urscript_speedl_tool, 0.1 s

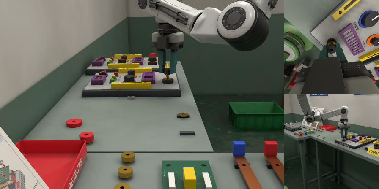R 80 238 1028, 0 100 -1, -88 0 48, 29. Base. Camera 310, -1 30 95, 100 3 0

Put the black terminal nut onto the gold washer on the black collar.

speedl(in_tool([0.001, 0.001, 0.026, 0.00, 0.00, 0.00]), a=5)
rq_move(187)
set_base([0.000, 0.000, 0.00])
